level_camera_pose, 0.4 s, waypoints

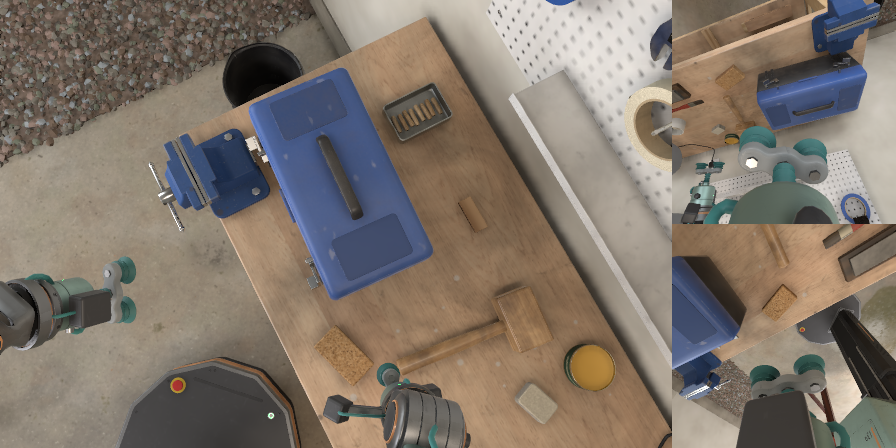R 88 768 -105, -6 100 6, 18 7 -98, 40. L -240 646 30, 46 86 22, 2 -26 96, 40. Camera 1124, 1 99 17, 100 -2 0
R522692224494600506518507402040 L440662257546586522502474596040

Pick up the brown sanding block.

R510718228497600502549503413040 L446671259576561522524442578040
